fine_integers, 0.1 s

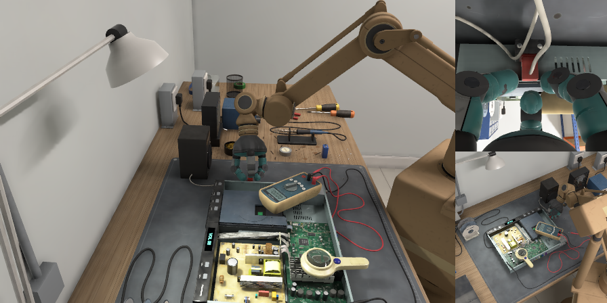R 474 437 848, -50 37 -79, -84 -42 34, 16, tips 0 -26 118, 19 11 118, -6 4 108. Camera -169 1083 1471, 65 -56 -51, -65 -76 0
47359,43702,84839,-24236,16897,10175,1604,0,-2596,11758,1921,1109,11784,-617,356,10835

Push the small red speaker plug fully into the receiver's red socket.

47475,43511,86790,-24234,16894,10175,2051,0,-2596,11858,2121,1209,11884,-1317,756,11434
